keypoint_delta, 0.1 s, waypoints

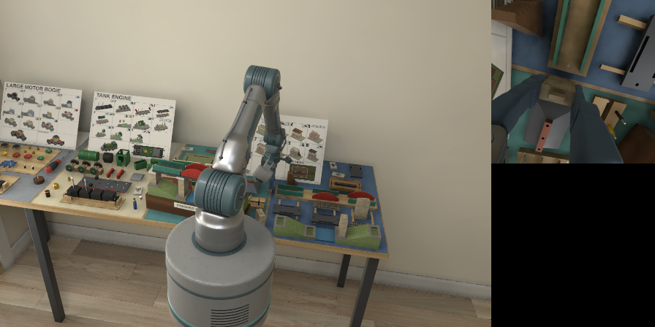R 157 1056 1571, 0 100 0, -18 0 -98, 47. Base. Camera 1102, 3 52 86, 100 -5 0

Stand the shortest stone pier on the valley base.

R500481499499499492502500511
